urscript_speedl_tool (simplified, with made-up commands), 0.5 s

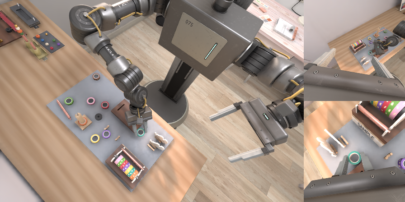R 74 712 168, 20 82 -54, -94 0 -35, 37. L 262 372 84, -72 64 -26, -11 27 96, 110. Camera 1566, 16 89 42, 98 -18 0

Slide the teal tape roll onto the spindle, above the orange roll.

right: speedl(in_tool([-0.016, 0.167, -0.144, -0.15, 0.00, 0.21]), a=5)
right: rq_move(175)
left: speedl(in_tool([0.000, 0.000, 0.000, 0.00, 0.00, 0.00]), a=5)
left: rq_move(0)
